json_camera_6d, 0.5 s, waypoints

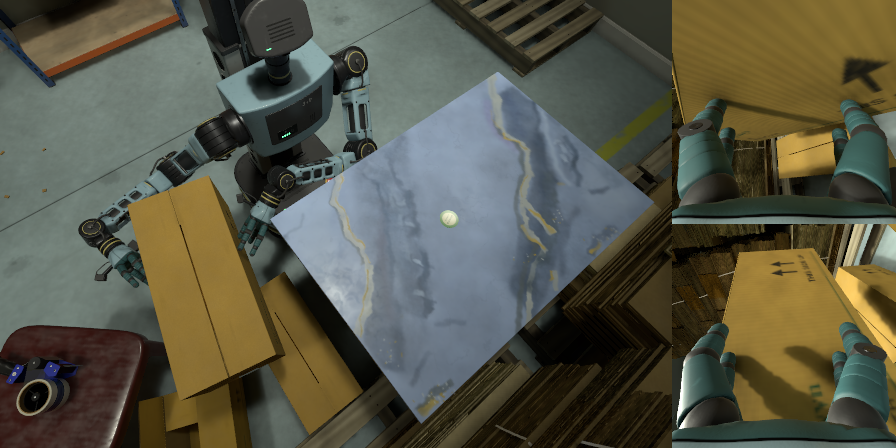R -525 160 954, 79 61 -10, -8 27 96, 112, tips 19 -66 131, 19 66 131, -19 66 131, -19 -66 131. L -269 57 1010, -49 87 6, -28 -21 94, 112, tips 19 67 130, 19 -68 130, -19 -66 131, -19 66 131. Camera 1573, 3 -37 -93
{"right": {"position": [-0.525, 0.160, 0.954], "rotation": [-0.609, 0.750, -0.258, -0.078, 0.267, 0.960], "gripper": 0.112, "thumb": [0.019, -0.066, 0.131], "index": [0.019, 0.066, 0.131], "middle": [-0.019, 0.066, 0.131], "ring": [-0.019, -0.066, 0.131]}, "left": {"position": [-0.269, 0.057, 1.010], "rotation": [-0.828, -0.442, -0.345, -0.276, -0.215, 0.937], "gripper": 0.112, "thumb": [0.019, 0.067, 0.130], "index": [0.019, -0.068, 0.130], "middle": [-0.019, -0.066, 0.131], "ring": [-0.019, 0.066, 0.131]}}

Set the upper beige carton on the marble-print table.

{"right": {"position": [-0.518, 0.140, 0.906], "rotation": [-0.601, 0.753, -0.266, -0.076, 0.278, 0.958], "gripper": 0.112, "thumb": [0.019, -0.066, 0.131], "index": [0.019, 0.066, 0.131], "middle": [-0.019, 0.063, 0.133], "ring": [-0.019, -0.068, 0.131]}, "left": {"position": [-0.272, 0.039, 0.959], "rotation": [-0.827, -0.439, -0.352, -0.285, -0.212, 0.935], "gripper": 0.103, "thumb": [0.022, 0.056, 0.134], "index": [0.019, -0.055, 0.135], "middle": [-0.019, -0.066, 0.131], "ring": [-0.019, 0.066, 0.131]}}
